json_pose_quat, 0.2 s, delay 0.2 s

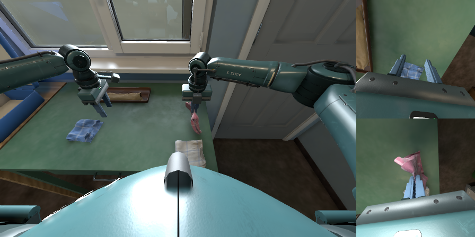R 503 -71 859, 0 0 -100, 0 -100 0, 3. L 475 299 892, -1 0 -100, -100 -1 1, 50. Base. Head 0 50. Camera 106 0 1268, 65 0 -76, 0 -100 0
{"right": {"position": [0.503, -0.071, 0.859], "rotation": [0.000, -1.000, -0.002, 0.000], "gripper": 0.003}, "left": {"position": [0.475, 0.299, 0.892], "rotation": [0.004, 0.711, -0.703, -0.003], "gripper": 0.050}, "base": [0.000, 0.000, 0.000], "head": [0.001, 0.869]}

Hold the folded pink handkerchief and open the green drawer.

{"right": {"position": [0.487, -0.079, 0.908], "rotation": [0.000, -1.000, -0.002, 0.001], "gripper": 0.004}, "left": {"position": [0.475, 0.299, 0.891]}}
